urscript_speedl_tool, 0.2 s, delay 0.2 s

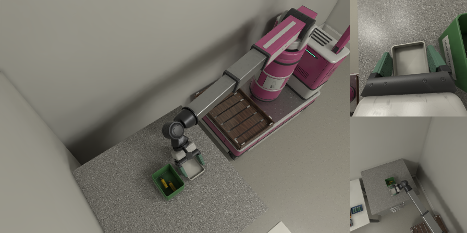R 79 1116 383, 45 64 -63, -81 -1 -58, 79. Camera 1145, 0 87 49, 100 -1 0

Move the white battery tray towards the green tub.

speedl(in_tool([0.005, -0.004, 0.006, 0.00, 0.00, 0.00]), a=5)
rq_move(52)
